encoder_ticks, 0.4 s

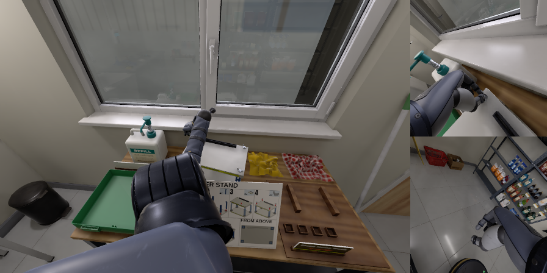R joints 88 9 -101 71 70 -110 143, 586 -105 308, 0 -1 -100, 13 -99 1, 7, tips 15 31 125, 16 62 125, 6 44 75, -9 41 66, -21 39 59. L joints 7 35 57 76 -19 -89 63, 232 792 215, 8 6 -100, 57 -82 -1, 0, tips 17 -43 122, 16 -57 124, 6 -43 74, -10 -40 66, -21 -39 60. Torso joints 835. Base. Head 72 39. Camera 74 81 798, 24 74 -63, 95 -31 0
3050,2155,901,2858,2842,801,3669,7,15,31,125,16,62,125,6,44,75,-9,41,66,-21,39,59,2128,2451,2692,2915,1835,1041,2766,0,17,-43,122,16,-57,124,6,-43,74,-10,-40,66,-21,-39,60,835,0,0,2048,2868,2492

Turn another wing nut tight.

3050,2157,901,2857,2842,803,3667,7,15,31,124,16,62,125,6,44,75,-9,41,65,-21,39,59,2128,2450,2691,2918,1834,1040,2767,17,12,-21,126,15,-64,126,6,-43,74,-10,-40,66,-21,-39,60,835,0,0,2048,2866,2492
